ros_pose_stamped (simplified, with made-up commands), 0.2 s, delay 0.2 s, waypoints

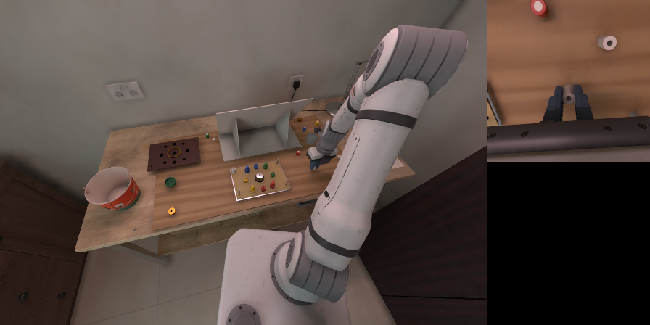R 490 -131 870, 0 0 -100, 31 -95 0, 15. Base. Head 5 54. Camera -3 156 1543, 58 5 -81, 8 -100 0
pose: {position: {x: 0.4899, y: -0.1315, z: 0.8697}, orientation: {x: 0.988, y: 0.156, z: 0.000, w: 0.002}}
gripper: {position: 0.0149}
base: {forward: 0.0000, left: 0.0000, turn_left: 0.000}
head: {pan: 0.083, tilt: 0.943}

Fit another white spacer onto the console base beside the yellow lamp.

pose: {position: {x: 0.4487, y: -0.0439, z: 0.9006}, orientation: {x: 0.988, y: 0.155, z: 0.000, w: 0.000}}
gripper: {position: 0.0000}
base: {forward: -0.0001, left: 0.0000, turn_left: 0.000}
head: {pan: 0.082, tilt: 0.943}
